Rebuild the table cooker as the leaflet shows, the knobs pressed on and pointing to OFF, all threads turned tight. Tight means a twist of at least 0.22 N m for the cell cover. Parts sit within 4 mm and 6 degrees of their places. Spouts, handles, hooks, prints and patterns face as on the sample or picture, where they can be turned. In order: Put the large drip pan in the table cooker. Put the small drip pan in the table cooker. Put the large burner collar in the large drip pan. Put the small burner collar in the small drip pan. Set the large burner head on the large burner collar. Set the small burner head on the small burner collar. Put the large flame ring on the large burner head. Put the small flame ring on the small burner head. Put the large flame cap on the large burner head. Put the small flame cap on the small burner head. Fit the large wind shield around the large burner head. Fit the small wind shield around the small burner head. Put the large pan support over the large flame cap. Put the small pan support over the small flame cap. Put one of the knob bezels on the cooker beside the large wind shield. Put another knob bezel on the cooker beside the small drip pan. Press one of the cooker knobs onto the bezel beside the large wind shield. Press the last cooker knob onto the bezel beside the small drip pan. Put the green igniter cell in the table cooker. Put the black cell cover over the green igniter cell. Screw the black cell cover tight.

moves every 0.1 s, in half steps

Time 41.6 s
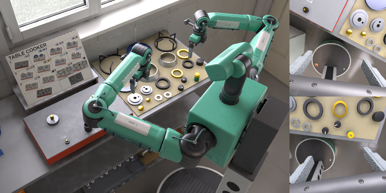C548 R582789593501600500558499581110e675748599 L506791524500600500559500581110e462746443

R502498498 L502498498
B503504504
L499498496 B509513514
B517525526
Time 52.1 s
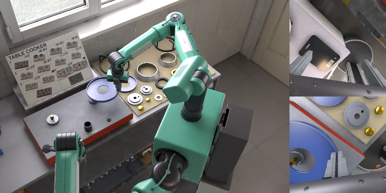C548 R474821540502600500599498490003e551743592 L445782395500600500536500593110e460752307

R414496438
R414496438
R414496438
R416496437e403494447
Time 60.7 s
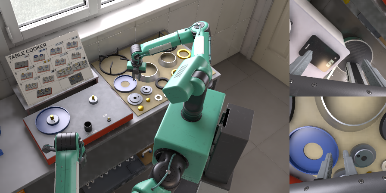C548 R500845587501600500600499491024e587758595 L446782395501600500536500593110e460752307

R502512498500500502500
R500522498
R500528498
R500528498
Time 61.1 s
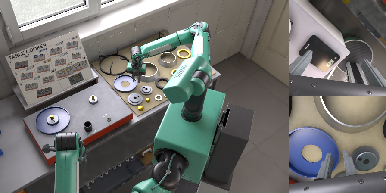C548 R500850587500600500600500491024e586758596 L446781395500600500536500593110e460752307

R502526498
R502524498500500502500
R502518500
R502512500
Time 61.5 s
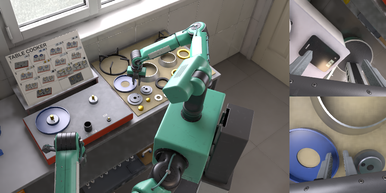C548 R500855587500600500600500491024e584759596 L446781395500600500536500593110e460752307

hold
hold
R502498498500500500476
hold
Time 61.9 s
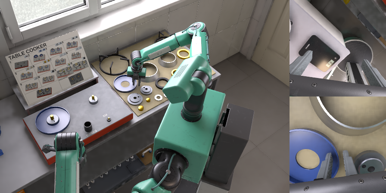C548 R500856587500600500600500491020e584759596 L446781395500600500536500593110e460752307

hold
R500498500
hold
hold
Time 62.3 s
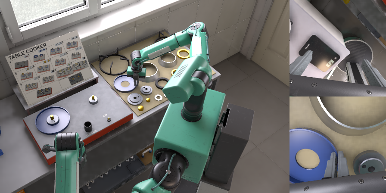C548 R500856587500600500600500491004e584759596 L446781395500600500536500593110e460752307

hold
hold
R502498498
R501498496
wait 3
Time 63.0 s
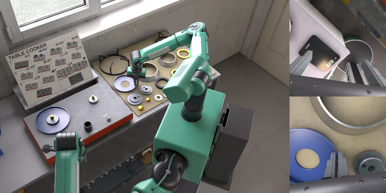C548 R500856586500600500600500491004e584759596 L446781395500600500536500593110e460752307

R500480498
R502458498
R502432498
R501412494
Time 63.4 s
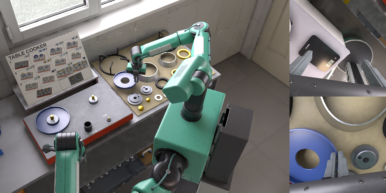C548 R500845586500600501600500491004e587758595 L446781395501600500536500593110e460752307

R500408484
R496418470
R486438447
R477454426
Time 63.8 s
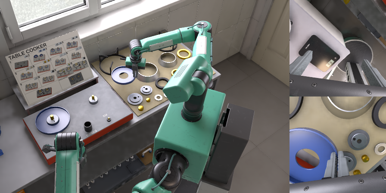C548 R497829578500600501600500491004e589757595 L446781395500600500536500593110e460752307

R468466416
R457472411e426472505
R443474415e408470503 Le502494500
R431476425e396472497
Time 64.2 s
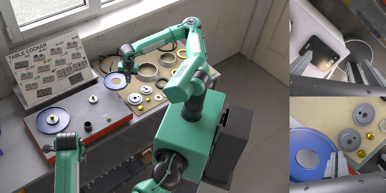C548 R486823559500600501600500491004e574752596 L446781395501600500536500593110e460751307

R423484430
R420488435
R418494439
R421500443
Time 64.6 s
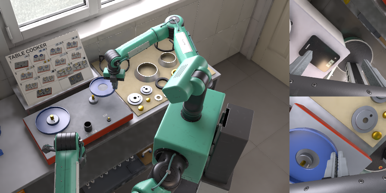C548 R468822545500600500600500491004e550747593 L445782395500600500536500593110e461751307

R430510449e409492471
R444518462
R464520477
R484516490
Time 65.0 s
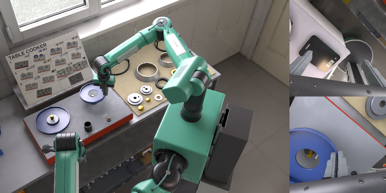C548 R457827537500600500600500491004e534747588 L445782395501600500536500593110e461751307

R495508497 L504498501
hold
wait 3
R502498502
R504498501
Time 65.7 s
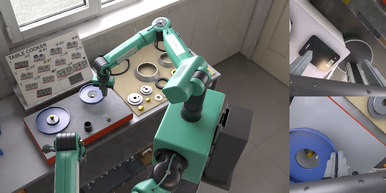C548 R457827537500600500600500491004e533748587 L446782395501600500536500593110e461751307

R504498501
hold
hold
R500504502
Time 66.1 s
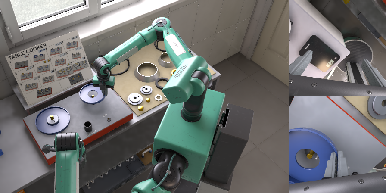C548 R457828537500600500600500491004e534748587 L446782395501600500536500593110e461751307

R500514502
R500526500
R500536500
R500538502
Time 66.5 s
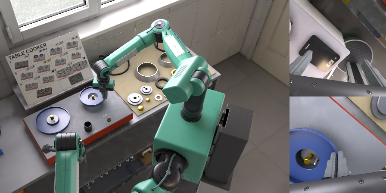C548 R457834538500600500600500491004e533750587 L446782395501600500536500593110e461751307

R502534502
R502528500500500502500
R502524500
R502518500
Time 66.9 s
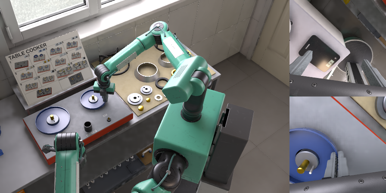C548 R457841538500600500600500491004e532754587 L446782395501600500536500593110e461751307

R502512500500500500512
R502506500
hold
hold
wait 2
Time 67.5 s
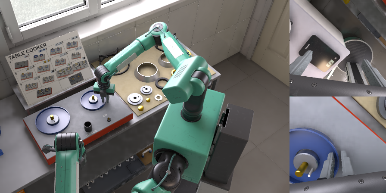C548 R457842538500600500600500491016e531755587 L446782395501600500536500593110e461751307

R502478500
R502456500
R508432503e515466504
R517420508500498500540
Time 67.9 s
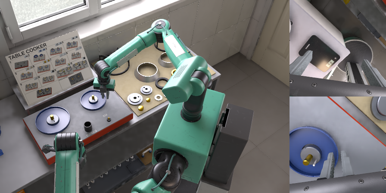C548 R458831538499600500600501491017e533751588 L445782395501600500536500593110e461751307

R535436519500496500540
R553464531500496500540
R573488544500496500540
R587506554500496500540
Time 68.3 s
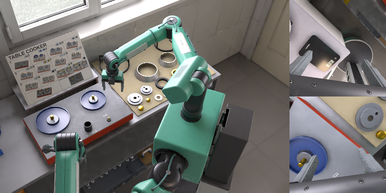C548 R470825546499600500600501494099e547748592 L446782395501600500536500593110e461751307

R593516557500496498521e607516525
R595520557500496498500e608514517
R595522555500496500500
R595522555500494500500
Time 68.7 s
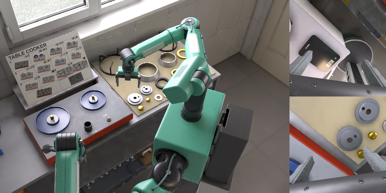C548 R491829559499600500600501498110e572752596 L446782395501600500536500593110e461751307

R595522555
R593522555502496498500
R593522555500494498500
R591520556
